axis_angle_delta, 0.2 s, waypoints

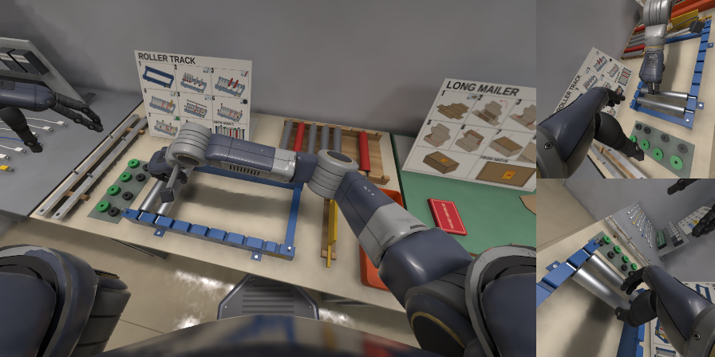R 412 279 95, 19 8 -98, 19 97 11, 33, tips 15 23 124, 23 72 125, 6 71 125, -10 42 56, -22 42 51. L 414 450 264, 0 0 -100, -58 82 0, 96, tips 15 12 123, 21 -106 124, 4 -106 125, -13 -107 122, -28 -104 102. Base. Head 0 56. Camera 104 4 559, 56 0 -83, 0 -100 0

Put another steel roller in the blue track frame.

right position: 2.0 -4.0 2.0; rotation: 0.13 0.99 0.01 1.0; gripper: 3.3; thumb: 0.0 -0.2 0.0; index: 0.1 -0.1 0.0; middle: 0.1 -0.1 0.0; ring: 0.0 -0.1 0.4; little: 0.1 -0.3 0.4
left position: 0.0 -0.1 0.1; rotation: 0.11 -0.01 0.99 0.9
base: 0.0 0.0 0.0
head: 0.1 0.0
